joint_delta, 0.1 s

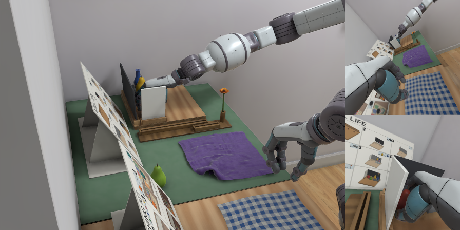R joints 72 38 -69 73 23 -32 68, 927 -224 49, 29 22 -93, 96 -12 27, 47, tips 22 22 154, 30 90 155, 6 89 154. L joints 96 92 -92 129 91 -41 -18, 486 352 236, 0 0 -100, -64 77 0, 23, tips 22 -36 154, 30 -80 155, 6 -80 154. Torso joints 499. Base. Camera 705 1078 807, 8 -85 -51, -100 -10 1

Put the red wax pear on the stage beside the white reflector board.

R499499500498499501500485t500504500i500497500m500499500 L500500500500500500500501t500500500 B500500500
